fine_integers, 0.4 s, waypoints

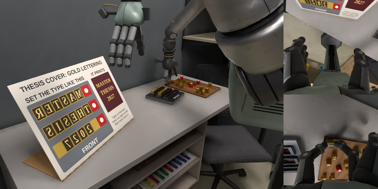R 468 -614 884, -1 -7 -100, -7 -99 7, 14, tips 0 -17 144, 23 97 134, 0 15 146, -23 96 135. L 408 51 1179, 0 0 -100, 0 -100 0, 126, tips 0 76 145, 23 -74 147, 0 -74 147, -23 -74 147. Base. Camera 147 613 1316, 35 -85 -39, -92 -38 1
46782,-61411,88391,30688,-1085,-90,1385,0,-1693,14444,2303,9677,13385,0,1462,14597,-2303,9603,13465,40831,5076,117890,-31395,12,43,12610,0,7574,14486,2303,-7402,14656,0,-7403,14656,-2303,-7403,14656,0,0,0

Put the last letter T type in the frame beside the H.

46657,-60830,92299,30634,-2154,-121,0,0,-295,13844,2303,8620,14074,0,-718,13608,-2303,8903,13965,40802,5085,117901,-31408,10,23,12610,0,7574,14486,2303,-7402,14656,0,-7403,14656,-2303,-7403,14656,2,13,4
